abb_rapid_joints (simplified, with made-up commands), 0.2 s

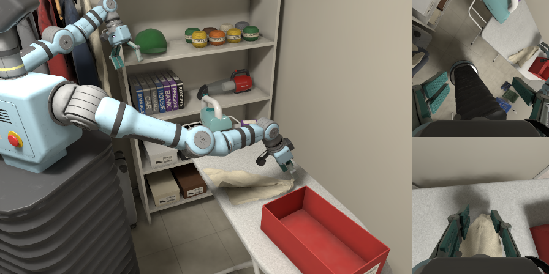R joints 38 50 39 32 -59 15, 447 -671 942, 37 -35 -86, -75 -66 -5, 45. L joints 100 -13 16 25 -114 15, 520 17 1235, -8 -34 -94, -12 -93 35, 120. Torso joints 428. Camera -480 -766 1624, 78 36 -52, 40 -92 -3
T_ROB_R: MoveAbsJ [38.3,49.5,38.9,32.3,-59.4,14.6], v10, fine, tool0;
T_ROB_R: g_MoveTo 45.0;
T_ROB_L: MoveAbsJ [99.6,-12.6,16.5,25.1,-114.0,15.3], v10, fine, tool0;
T_ROB_L: g_MoveTo 120.0;
Set_torso [428.4];

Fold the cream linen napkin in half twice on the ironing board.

T_ROB_R: MoveAbsJ [42.8,49.6,43.9,29.9,-73.1,16.2], v200, fine, tool0;
T_ROB_R: g_MoveTo 65.3;
T_ROB_L: MoveAbsJ [99.5,-12.5,16.7,25.1,-114.2,15.3], v10, fine, tool0;
